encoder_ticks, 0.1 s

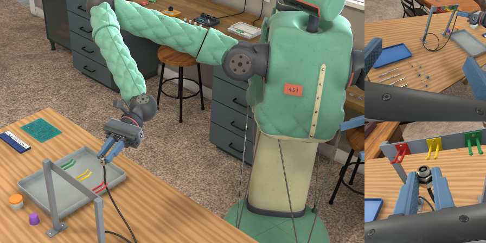R joints 14 109 -23 131 -164 53 103, 677 -605 1082, 89 -36 -27, -39 -92 -4, 19. L joints 62 33 -28 114 -87 65 -7, 730 45 1254, 25 -93 -26, -96 -26 0, 110. Torso joints 569. Camera 1790 -261 1978, -82 -9 -56, -13 99 2
2212,3292,1792,3535,187,2647,3217,19,2758,2418,1731,3347,1057,2793,1966,110,569

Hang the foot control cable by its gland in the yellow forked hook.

2234,3286,1778,3529,181,2625,3182,0,2759,2417,1730,3346,1057,2793,1966,110,568
